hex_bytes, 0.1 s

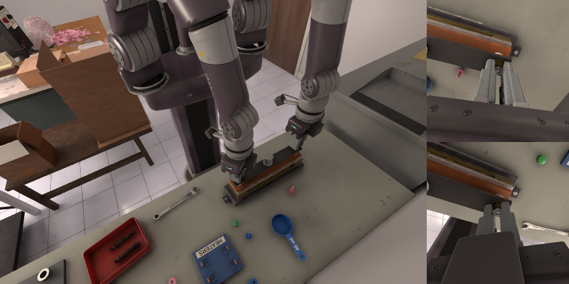R 27 498 290, 0 100 0, -49 0 -87, 12. L 226 497 398, 0 100 0, 83 0 56, 12. Base. Camera 1436, -7 76 65, 100 9 0

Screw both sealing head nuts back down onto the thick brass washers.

800800800800804AC4FF87FF80180080F811ABDFF9800800800
